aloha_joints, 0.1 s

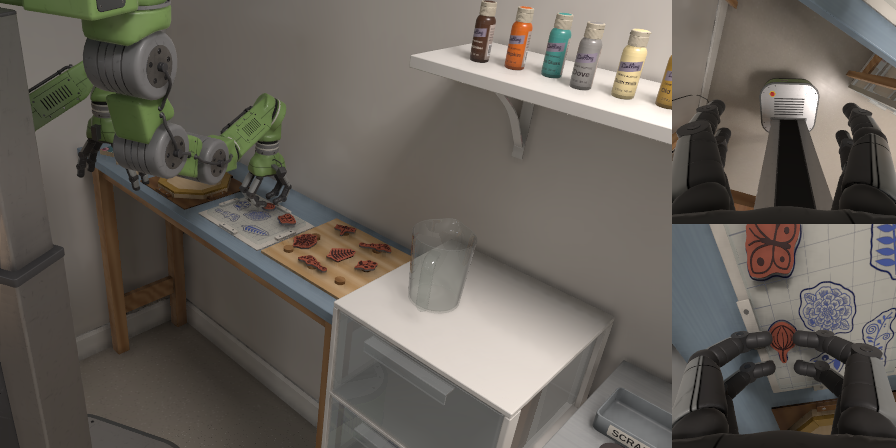R joints 3 13 38 48 43 -123 -104, 579 -223 21, 0 0 -100, -81 59 0, 19, tips 19 -19 131, 18 16 130, -18 18 131, -18 -18 131. L joints -33 -57 93 80 110 159 -127, 315 46 149, 0 0 -100, 0 -100 0, 126, tips 18 74 147, 18 -74 147, -18 -74 147, -18 74 147. Torso joints 715. Base. Camera -806 -842 784, 84 26 -47, 33 -94 7
[-0.575, -0.989, 1.631, 1.397, 1.922, 2.778, -2.215, 1.00, 0.018, 0.074, 0.147, 0.018, -0.074, 0.147, -0.018, -0.074, 0.147, -0.018, 0.074, 0.147, 0.051, 0.226, 0.668, 0.838, 0.744, -2.149, -1.812, 0.15, 0.019, -0.019, 0.131, 0.018, 0.016, 0.130, -0.018, 0.018, 0.131, -0.018, -0.018, 0.131, 0.715, 0.000, 0.000, 0.000]

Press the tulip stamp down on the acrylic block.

[-0.575, -0.989, 1.631, 1.397, 1.922, 2.778, -2.215, 1.00, 0.018, 0.074, 0.147, 0.018, -0.074, 0.147, -0.018, -0.074, 0.147, -0.018, 0.074, 0.147, 0.051, 0.226, 0.667, 0.838, 0.743, -2.147, -1.813, 0.13, 0.019, -0.017, 0.131, 0.018, 0.015, 0.130, -0.018, 0.015, 0.131, -0.018, -0.015, 0.131, 0.715, 0.000, 0.000, 0.000]
